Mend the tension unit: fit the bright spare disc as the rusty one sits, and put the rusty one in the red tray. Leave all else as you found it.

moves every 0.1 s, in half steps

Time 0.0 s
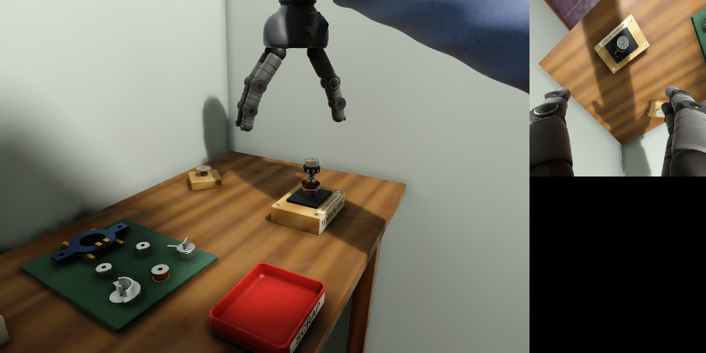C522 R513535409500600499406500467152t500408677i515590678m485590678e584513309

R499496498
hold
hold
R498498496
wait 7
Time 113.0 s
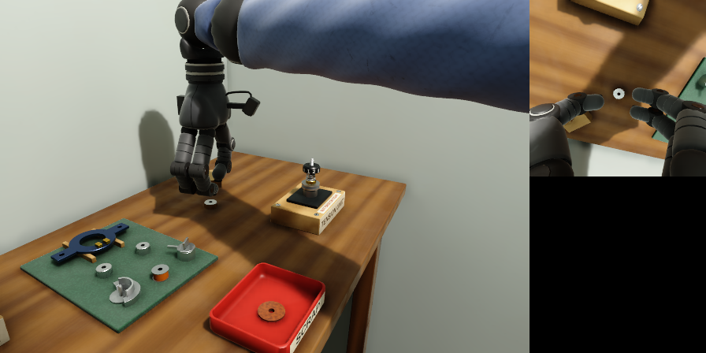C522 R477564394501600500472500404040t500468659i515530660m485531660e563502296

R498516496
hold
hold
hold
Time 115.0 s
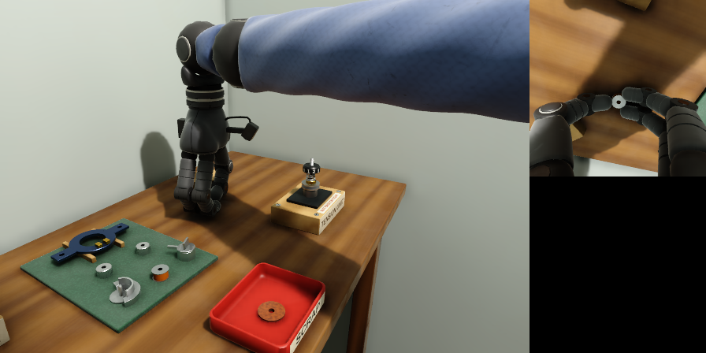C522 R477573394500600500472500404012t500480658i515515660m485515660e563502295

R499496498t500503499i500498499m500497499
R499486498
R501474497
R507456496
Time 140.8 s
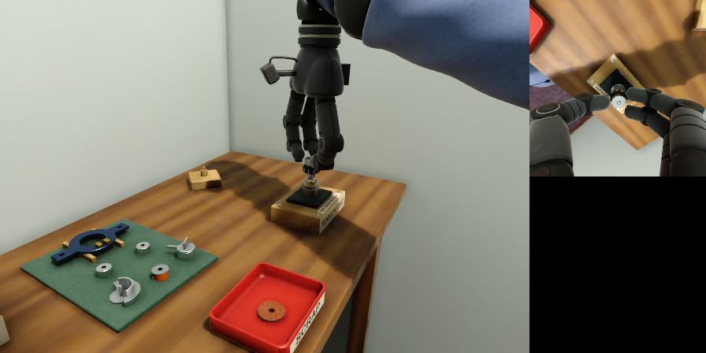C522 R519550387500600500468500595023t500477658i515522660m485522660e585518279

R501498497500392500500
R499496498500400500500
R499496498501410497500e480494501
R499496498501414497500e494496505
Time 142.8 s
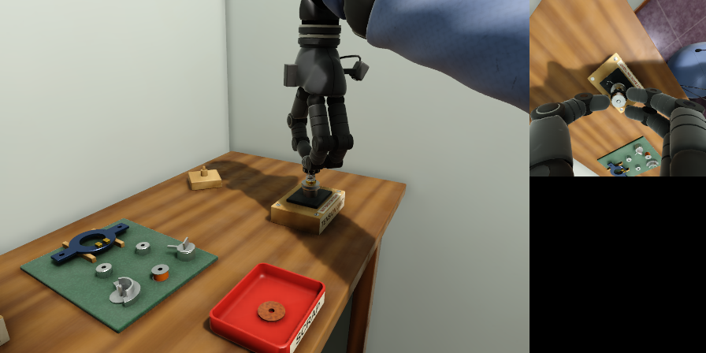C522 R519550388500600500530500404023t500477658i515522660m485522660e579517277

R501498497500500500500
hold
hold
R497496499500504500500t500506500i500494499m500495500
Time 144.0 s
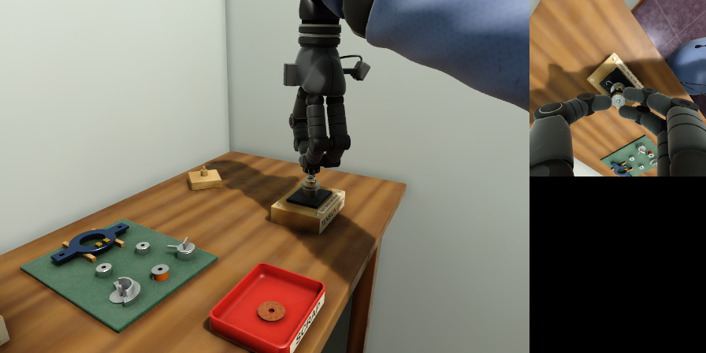C522 R519550388500600500523500403012t500480659i515517660m485512661e579517277

R502498499500594500500t500504498i500495498m500499498
R502498499500616500500t500505498i500494498m500498498
R501496497500620500500t500505498m500496498
R501496497500620500500t500505498i500495498m500495498
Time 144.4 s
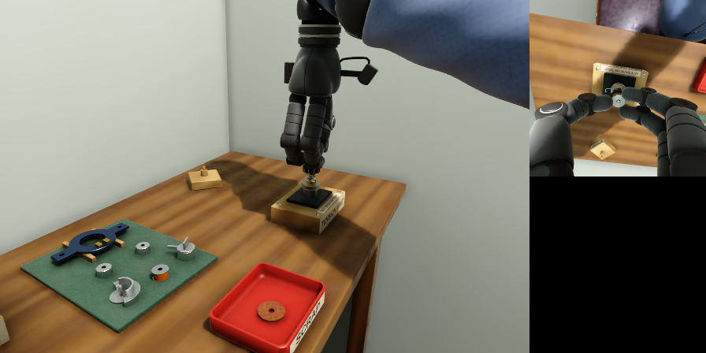C522 R519550388500600500448500414010t500481658i515515660m485513660e586517281

R498498496501618502500e535498530
R498498496501618502500t500506498i500494497m500494497
R500498496501618502500
R498498496498620501500
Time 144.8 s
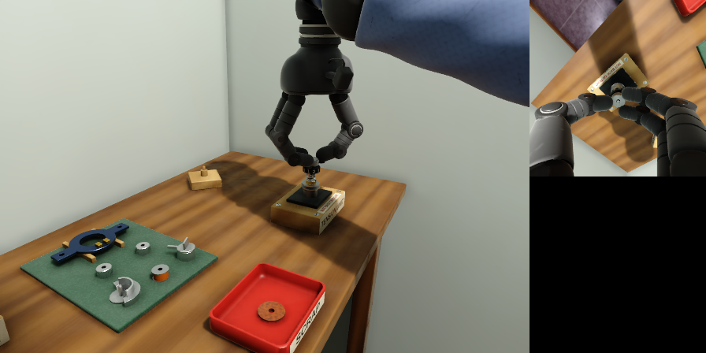C522 R519550388500600501401500485009t500482658i515515660m485512660e594517286

R498498496498620501500
R497498495500618500500e522484540
R497498495501620502500
R496498495501618502500
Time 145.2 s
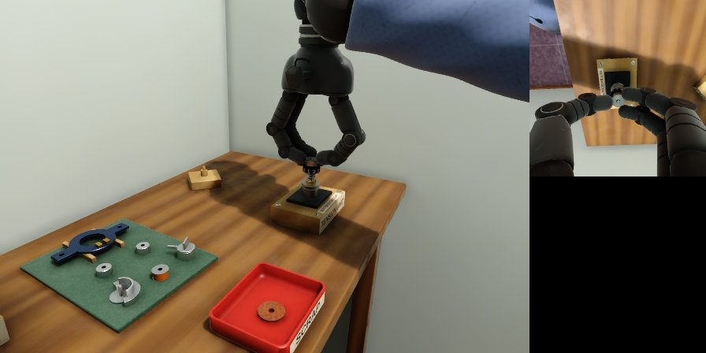C522 R520550388500600500426500567009t500482658i515515661m485512660e599514294

R496498495498618501500e513478545
R496498495498608501500
R496498495500600500500
R494498496500596500500e502486523
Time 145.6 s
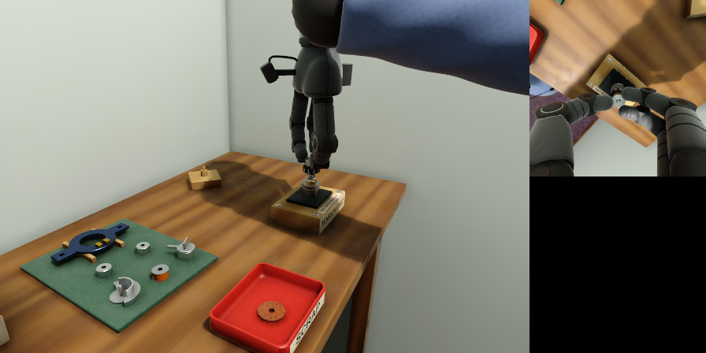C522 R520550387500600500498500600009t500482658i515515661m485512660e604510303

R495498498500594500500e494494510
R495498498499594503500e489498501
R495498498501596502500e490500498
R495498498500596500500e490500498
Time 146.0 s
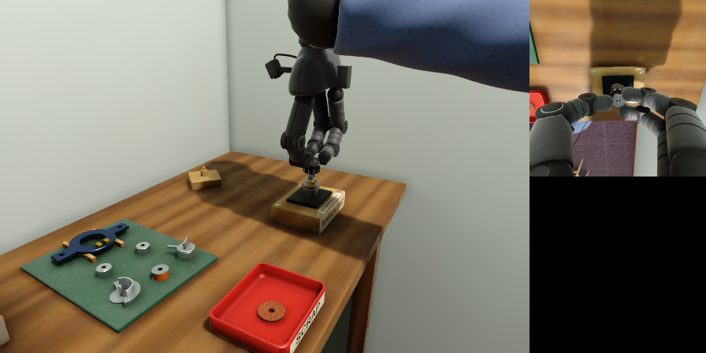C522 R519550387500600500564500577009t500482658i515515661m485513660e604509304

R495498498500596500500t500505498i500493496m500495498e490500498
R496498500500596500500e490500498
R496498500501596502500e490500498
R496498500501598502500e490500498
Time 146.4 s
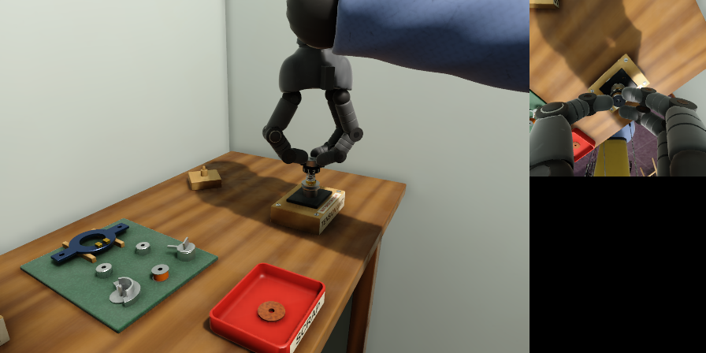C522 R519550387500600500599500516009t500482658i515515661m485513660e604509304

R496498500500598500500e490500498
R497498499500598500500e491500500
R497498499501596502500e493500499
R497498499501584502500e492500497
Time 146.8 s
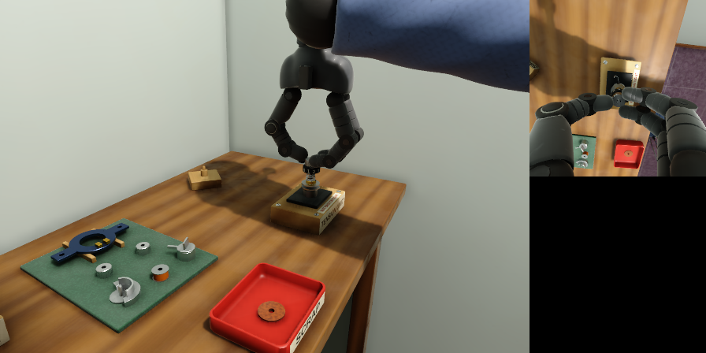C522 R519550388500600500584500446009t500482658i515515661m485513660e603509305

R497498499500548500500
hold
hold
R497498499500494500500t500504498i500493496e490506489
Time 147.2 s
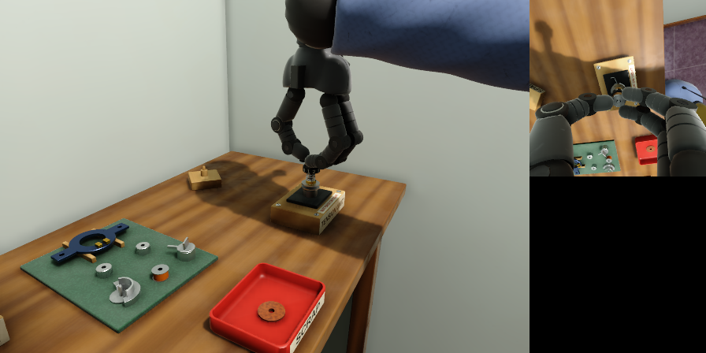C522 R519550388500600500571500429009t500482658i515515661m485513660e603508305

R497498499500492500500t500502499i500497498m500498499e487510482
R497498499500492500500t500499500i500501500m500501500e487510482
R497498499502488499500t500498500i500502500m500502500e487508482
R499498498502450499500t500497500i500503500m500503500
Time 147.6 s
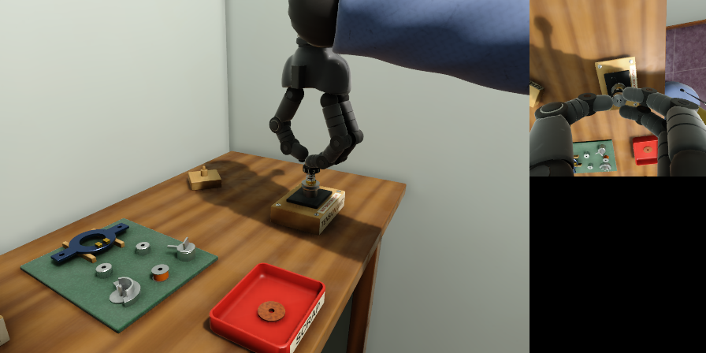C522 R519550388500600500574500432011t500481658i515516661m485513660e602510302

R498498496500408500500t500496500i500504500m500504500
R500498496500388500500i500505500m500508500
R501498497502384499500m500509499
R498498496502384499500i500502499m500505499
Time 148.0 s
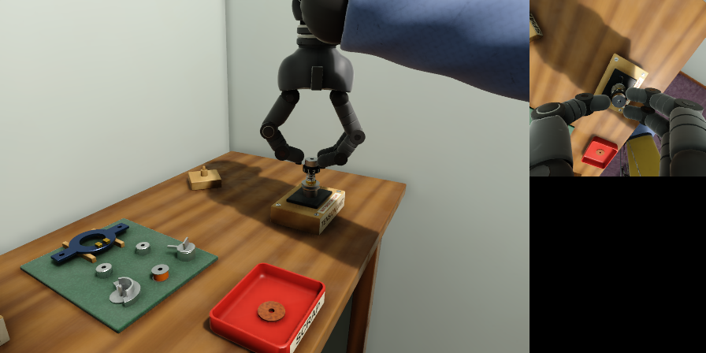C522 R519550388500600500600500502021t500477658i515522661m485521660e598514293

R498498496502384499500i500500499m500501500
R500500496500384500500
R501498497500384500500
R501496497502386499500
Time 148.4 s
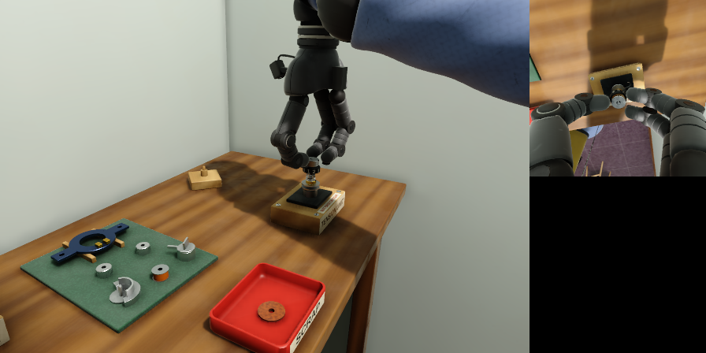C522 R519550387500600499564500577022t500477658i515522660m485522660e593517286

R500498496502386499500
R498498496502400499500
R499498498500412500500
R501498497500414500500
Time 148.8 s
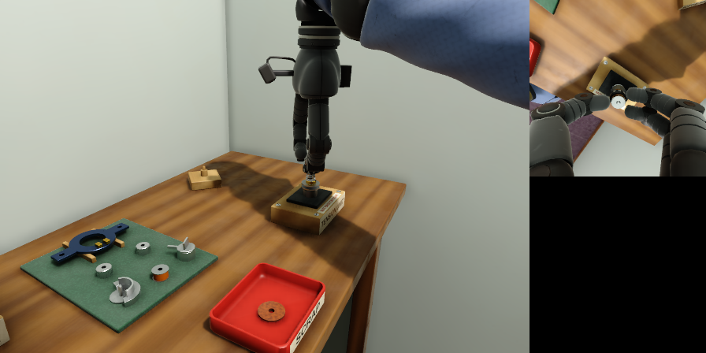C522 R519550387500600500493500600022t500477658i515522660m485522660e587518281

R501498497502402499500
R501498497502392499500
R499496498501386497500
R499498498501388497500e473494500
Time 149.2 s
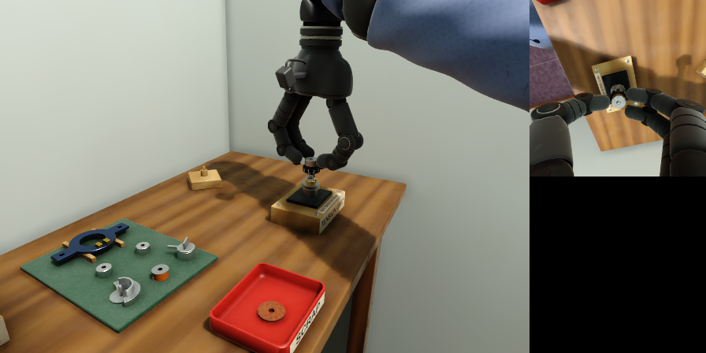C522 R519550387500600500425500566022t500477658i515522660m485522660e581517277

R500498500499400498500e487496504
R500498500499412498500e496496506
R500496500502418499500e498496505
R499496498502418499500e497498504
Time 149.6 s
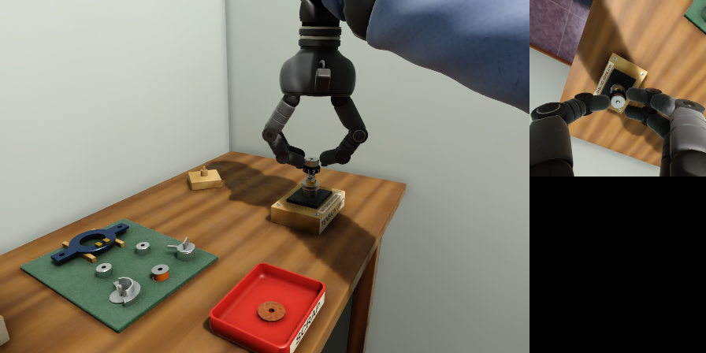C522 R519550388500600500401500511022t500477658i515522660m485522660e579517277

R498498496500420500500e500498504
R496496497500418500500e501498506
R499498498502418499500e501498506
R499498498501418497500e499498507
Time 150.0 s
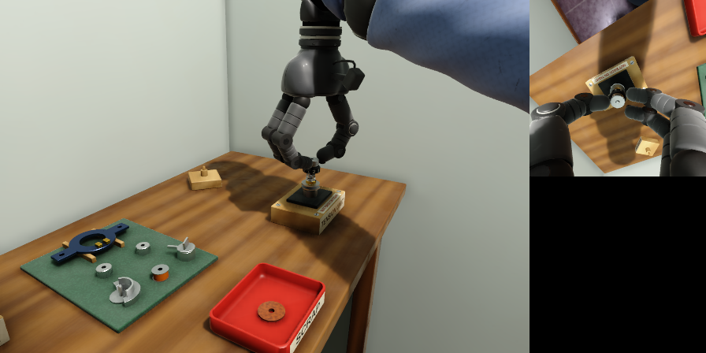C522 R519550388500600500416500446022t500477658i515522660m485522660e579517277

R499498498501418497500e498498505
R497496499500418500500e498498505
R499498498500418500500e500498504
R496496497502418499500e500498504
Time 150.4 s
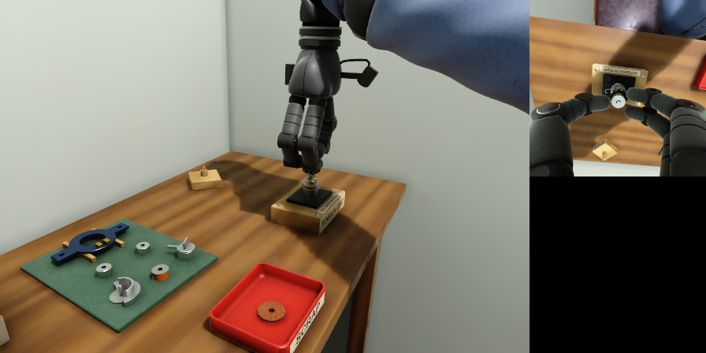C522 R519550388500600500462500407022t500477658i515522660m485522660e578517277

R496498497502418499500e503498505
R499498498500428500500e503498505
R501498497500458500500
hold
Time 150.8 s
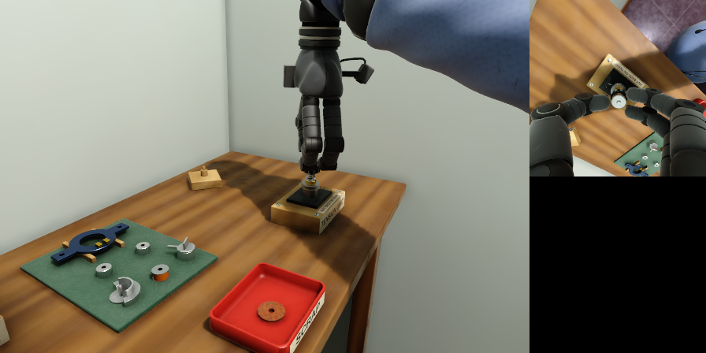C522 R519551388500600500510500401022t500477658i515522660m485522660e579517277

hold
R499496498502504499500t500502500i500498500m500498500
R499496498500508500500t500505500i500495500m500495500
hold
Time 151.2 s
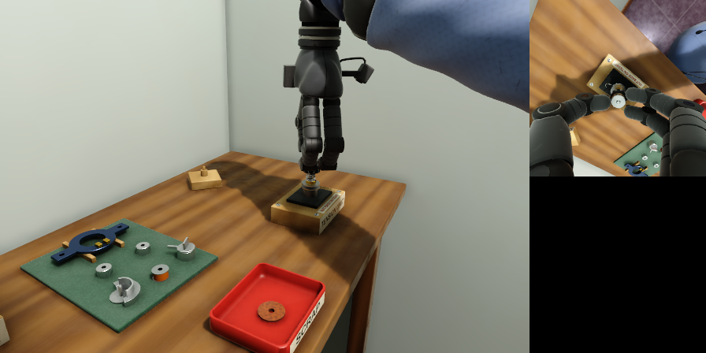C522 R519550388500600500508500400019t500479658i515520660m485520660e579517277

R499498498500504500500t500504500i500495500m500495500
Rt500498500i500495500m500495500
R498498496i500495500m500495500
Ri500500499m500495500
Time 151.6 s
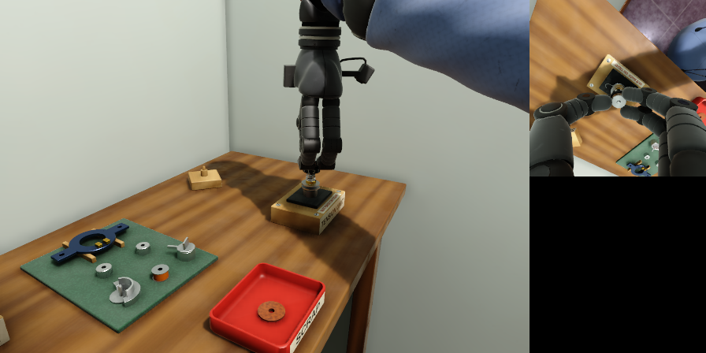C522 R519550388500600500506500400013t500479658i515515660m485514660e579517277

R499498498500510500500i500501500m500495500
R499498498500550500500t500504499i500497499m500498499
R500496500500592500500t500509496i500492497m500494496
R500498500500612500500t500514493i500488494m500491494
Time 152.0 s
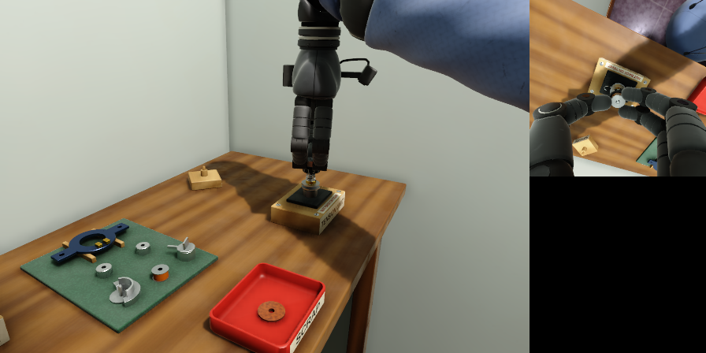C522 R519551388500600500471500404011t500480658i515515660m485512660e583517278

R499498498500614500500t500515492i500486493m500488493
R501496497501614502500t500516491i500484491m500487492
R500498496501616502500t500515491
R498498496500616500500t500516491i500482491m500486492e533496531
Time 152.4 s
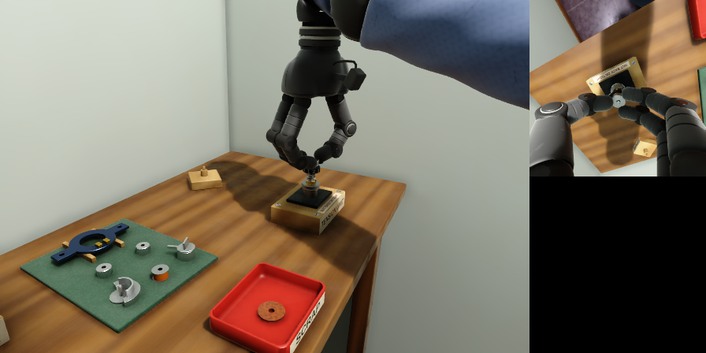C522 R519551388500600500409500458009t500482658i515515660m485511660e589517282

R498498496500618500500
R497498495501618502500
R497498495501616502500
R497498495500616500500e524484540
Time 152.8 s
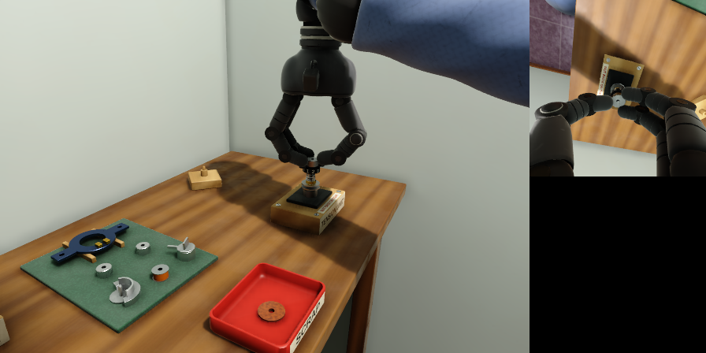C522 R520550388499600500409499542009t500482658i515514661m485511660e596516288

R496498495500616500500
R496498495500616500500
R496498495500616500500
R494498496498616501500e512478548
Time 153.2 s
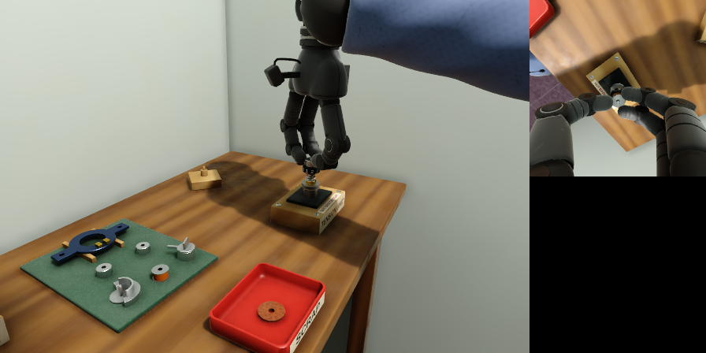C522 R520551388500600500473499596008t500482658i515514661m485511660e601513297

R494498496498614501500i500482489
R494498496499608498500
R494498496499600498500e498488519
R495498498498598501500e489498501
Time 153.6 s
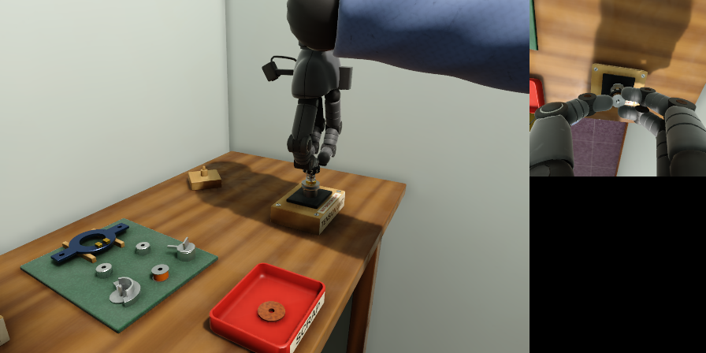C522 R520551387500600500551499586009t500482658i515514661m485511660e604509305

R493498499498596501500e488500497
R493498499500596500500e488498499
R493498499500596500500e488498499
R496498500501594502500e488500499
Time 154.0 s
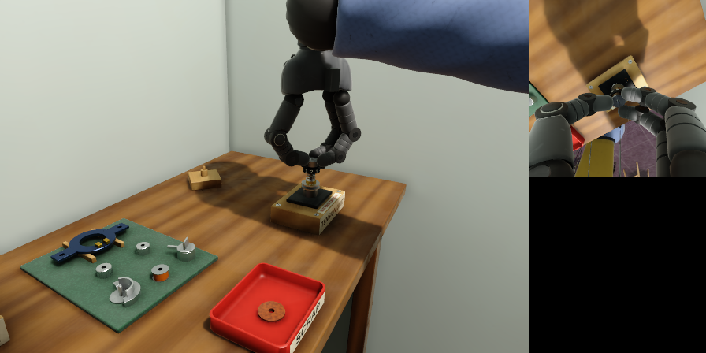C522 R519551387500600500592500540009t500482658i515514661m485511660e604509305

R496498500500566500500
R496498500500528500500
hold
hold
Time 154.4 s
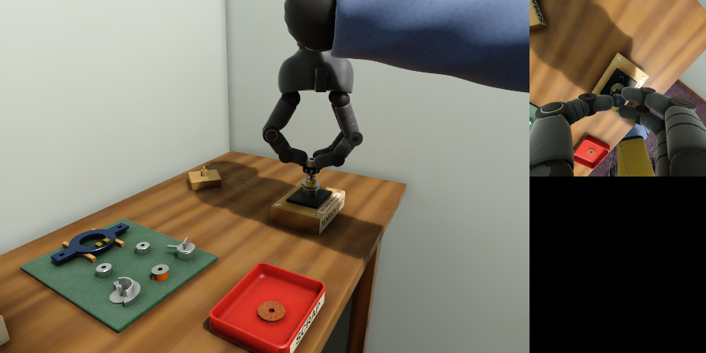C522 R519551387500600500600500502009t500482658i515514661m485512660e604508306

R496498500500494500500t500510495i500488493m500491495e484508486
R496498500500492500500t500502499i500498499m500498499e483512479
Rt500499500i500501500m500501500e484510481
R496496500500500500500t500497500i500502500m500502500
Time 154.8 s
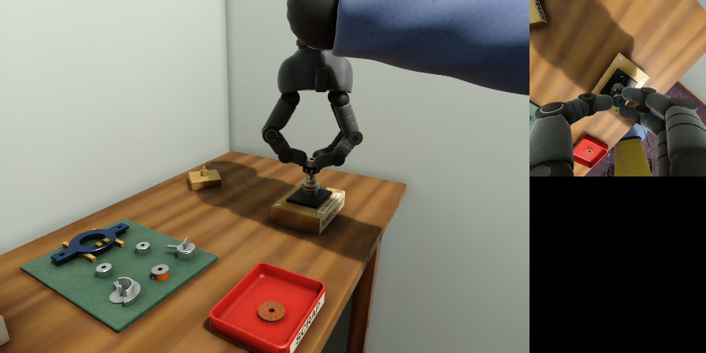C522 R519551387501600500600499505010t500481658i515516661m485513660e603510303

R497488499t500496500i500503500m500503500
R497476499t500494500i500507500m500508500e495500498
R499458498501496502500t500487501i500516499m500516499e489508483
R496448497501494502500t500484505i500521504m500526504e479514470
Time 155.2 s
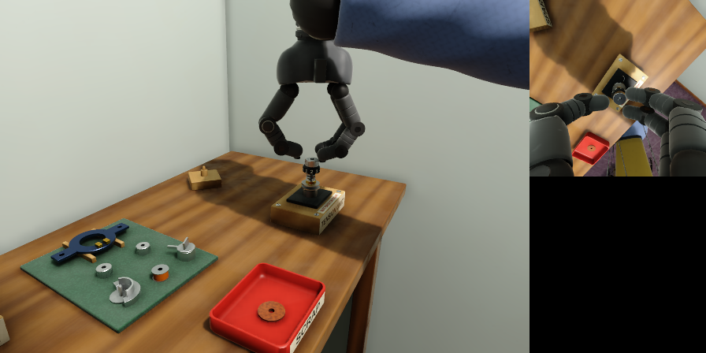C522 R518548388501600500600499504021t500476658i515520661m485519661e603510302

R487448495501486502500t500482514i500519514m500522515e471512472
R473452495503478501500t500475517i500523516m500524516e464506482
R460462495503472501500t500482512i500514510m500513510
R448472494503468501500i500511504m500510504
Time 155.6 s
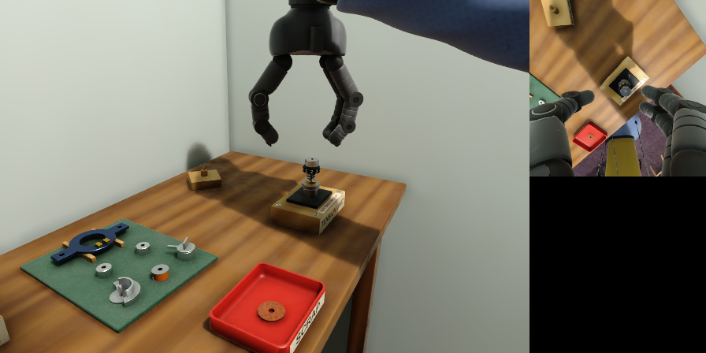C522 R514537387499600501598501519082t500446676i515551677m485551677e596512298

R444476494503466501500
R446478493503466501500t500500499
R459482493502474499500t500499499
R472488493502482499500
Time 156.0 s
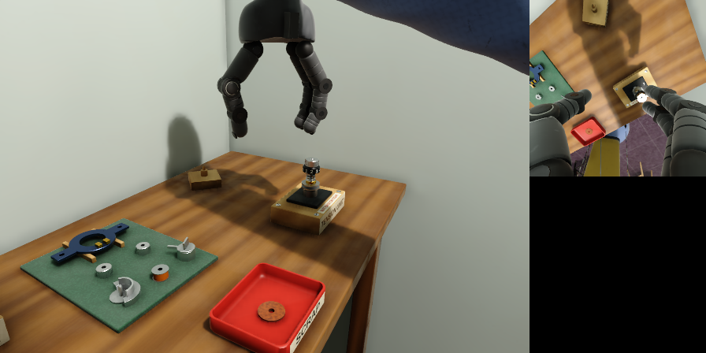C522 R503533386499600502591500541089t500444676i515555678m485555678e588510298

R485492496t500499500
hold
hold
hold
